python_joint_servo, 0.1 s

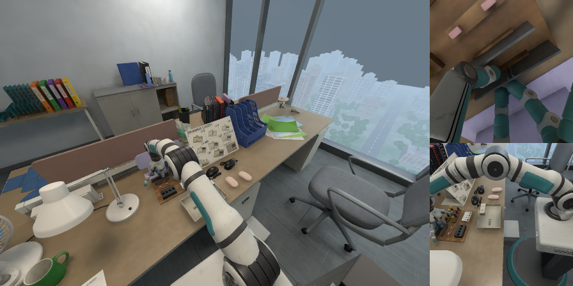R joints -9 60 58 0 62 5, 759 109 798, 2 0 -100, 100 6 2, 15, tips 0 -16 147, 113 -36 129, 9 13 147, -9 13 147, -107 -35 134. Torso joints 589. Base. Camera 18 142 1550, 68 -42 -60, -52 -85 0
arm.servo_j([-0.154, 1.039, 1.008, -0.002, 1.076, 0.093])
arm.gripper.move(0.015)
arm.move_thumb(0.000, -0.016, 0.147)
arm.move_index(0.113, -0.036, 0.129)
arm.move_middle(0.009, 0.013, 0.147)
arm.move_ring(-0.009, 0.013, 0.147)
arm.move_little(-0.107, -0.035, 0.134)
torso.move(0.589)
base.move(0.000, 0.000, 0.000)

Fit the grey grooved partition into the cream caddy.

arm.servo_j([-0.153, 1.043, 1.011, -0.002, 1.066, 0.093])
arm.move_little(-0.110, -0.036, 0.131)
